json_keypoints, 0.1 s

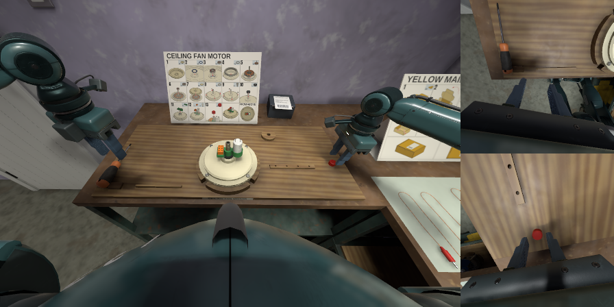R 457 -373 56, 0 1 -100, 100 -2 0, 36. L 372 301 175, 0 0 -100, -26 -96 0, 44. Base. Head 0 48. Camera 108 0 463, 67 0 -74, 0 -100 0
{"right": {"points": [457.1, -373.7, 176.5, 428.6, -372.6, 56.6, 484.7, -373.5, 56.4]}, "left": {"points": [371.6, 301.1, 295.1, 363.4, 270.5, 175.0, 380.2, 332.3, 175.2]}, "base": [0.0, 0.0, 0.000], "head": [-0.001, 0.839]}

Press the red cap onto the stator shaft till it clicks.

{"right": {"points": [457.2, -373.0, 176.6, 428.7, -372.1, 56.7, 484.7, -372.9, 56.5]}, "head": [-0.002, 0.837]}
